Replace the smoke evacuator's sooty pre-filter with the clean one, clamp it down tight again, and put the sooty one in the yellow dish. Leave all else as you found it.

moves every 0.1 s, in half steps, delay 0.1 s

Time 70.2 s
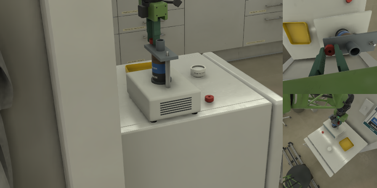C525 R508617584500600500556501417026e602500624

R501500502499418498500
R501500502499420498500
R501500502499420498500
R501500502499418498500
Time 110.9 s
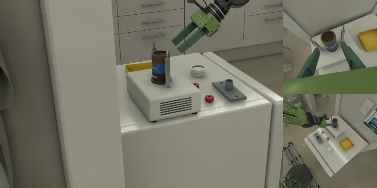C525 R520615572423563487483500599066e626482616

R484506496
R491504498
hold
hold
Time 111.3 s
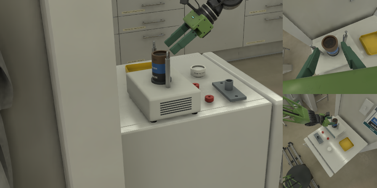C525 R517615571423562487483500599066e625483615

R498502501
R487512499
R474522496
R467528494
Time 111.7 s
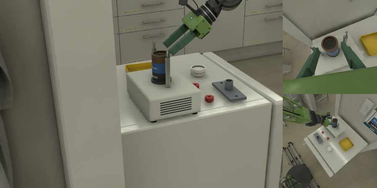C525 R516617571423562487483500599066e624484615

R467526494
R472524495
R479518497
R489506499
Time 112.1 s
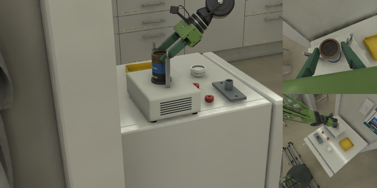C525 R509623570423562487483500599066e618490613

R496502499
hold
R500500500498500501481
hold
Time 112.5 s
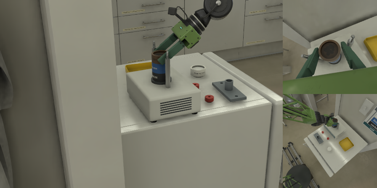C525 R508623570423562487483500599066e616491613

hold
hold
hold
hold
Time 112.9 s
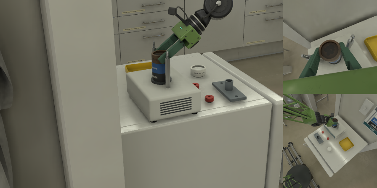C525 R508623570423562487483501599056e616491613

hold
hold
R500482500
R500460500
R502436506500502500500
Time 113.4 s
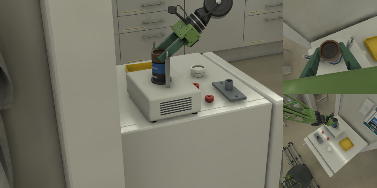C525 R508621570423562487483501599056e617490613

R499422513500506500500
R492416533500508500500
R487424555502508499500
R482458581500510500500
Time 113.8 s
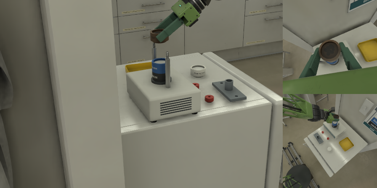C525 R507605575422562490487500599056e624482619

R479494596500512500500
R476530599500512500500
R477548595500514500500
R482560589501514502500
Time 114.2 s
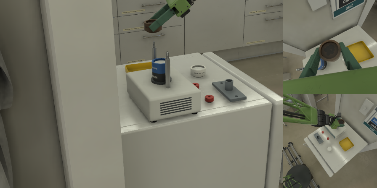C525 R503605595422562496496501600056e623479628

R483566585502514501500
R484572581502514499500
R483576577500514500500
R484580572500512500500
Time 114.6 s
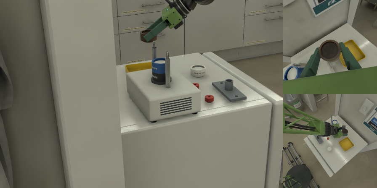C525 R499621614422562505507500600056e610488634

R487582569500510500500
R489582563500510500500
R489578554500510500500
R492570539
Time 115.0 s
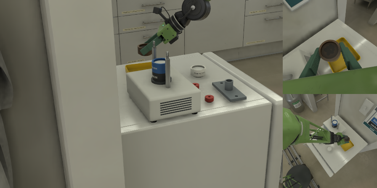C525 R496639628422562511514500599056e598498637

R494560526500504500500
R497542513
R499530504500502500500
R501514502
